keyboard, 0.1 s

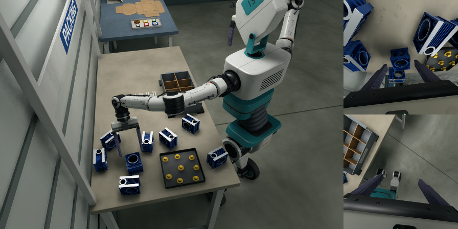R 409 710 1397, 0 100 0, 81 0 58, 128. L -218 955 714, 17 82 -54, 95 0 30, 97. Base. Camera 1038, -1 70 72, 100 1 0

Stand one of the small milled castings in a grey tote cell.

L> f4 s1 k1
